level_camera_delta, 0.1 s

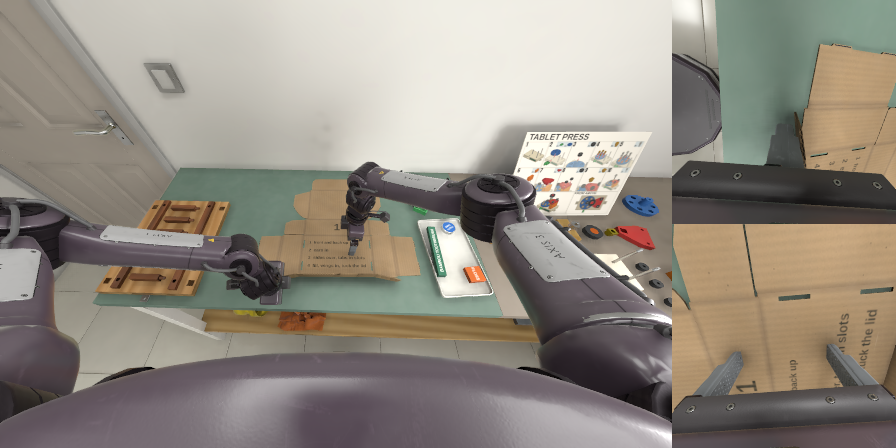R 54 678 424, -8 100 0, 0 0 -100, 104. L -168 670 252, 0 95 31, 1 -31 95, 0. Base. Head 0 54. Camera 694, 0 81 58, 100 0 0

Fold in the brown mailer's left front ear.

R500515498500499501501 L496495528496501498501 B500500500
